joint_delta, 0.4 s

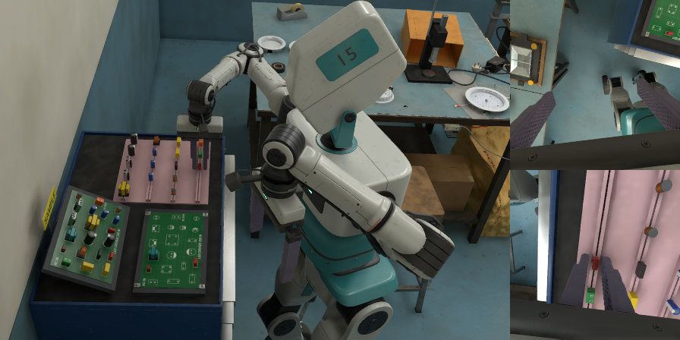R joints 100 92 -89 135 -83 98 -24, 288 -360 25, 0 0 -100, 93 -37 0, 21. L joints 151 44 -110 89 -47 115 -133, 364 259 321, 0 0 -100, 0 -100 0, 128. Torso joints 380. Base. Camera 763 949 1202, -34 -68 -65, -91 40 7

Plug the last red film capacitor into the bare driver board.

R500500500500500500500479
